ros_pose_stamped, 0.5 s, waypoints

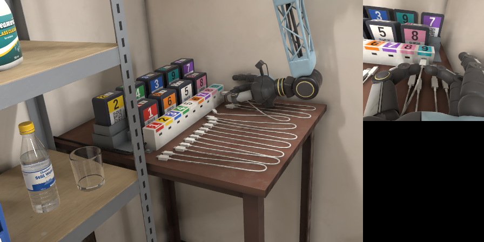R 635 -424 43, 98 -7 -20, -6 -100 4, 8, tips 0 -18 160, 30 93 177, 0 12 160, -30 93 177. Base. Camera 191 823 484, 43 -82 -37, -90 -43 -9
pose: {position: {x: 0.6353, y: -0.4239, z: 0.0431}, orientation: {x: 0.774, y: -0.012, z: 0.633, w: 0.034}}
gripper: {position: 0.0076}
thumb: {thumb_x: 0.0000, thumb_y: -0.0185, thumb_z: 0.1597}
index: {index_x: 0.0303, index_y: 0.0934, index_z: 0.1766}
middle: {middle_x: 0.0000, middle_y: 0.0125, middle_z: 0.1600}
ring: {ring_x: -0.0303, ring_y: 0.0933, ring_z: 0.1769}
base: {forward: 0.0000, left: 0.0000, turn_left: 0.000}

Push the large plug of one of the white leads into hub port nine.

pose: {position: {x: 0.6386, y: -0.4240, z: 0.0434}, orientation: {x: 0.774, y: -0.012, z: 0.633, w: 0.035}}
gripper: {position: 0.0000}
thumb: {thumb_x: 0.0000, thumb_y: -0.0040, thumb_z: 0.1512}
index: {index_x: 0.0303, index_y: 0.0939, index_z: 0.1767}
middle: {middle_x: 0.0000, middle_y: -0.0070, middle_z: 0.1489}
ring: {ring_x: -0.0303, ring_y: 0.0943, ring_z: 0.1759}
